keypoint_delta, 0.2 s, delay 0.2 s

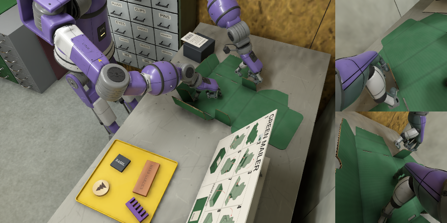R 132 904 816, 4 100 1, 98 -4 21, 79, tips 15 -19 118, 15 105 123, 6 44 74, -10 40 66. L 304 866 876, -9 99 7, -79 -11 61, 31, tips 16 -16 107, 16 -79 108, 6 -44 74, -10 -40 66. Base. Camera 914, -4 77 63, 100 5 0

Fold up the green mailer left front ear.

R498520499505495501476503493t502503503i502486504m500500499r500500500 L512456566500502504512501491t499508511i499492512m500500500r500500500 B500500500
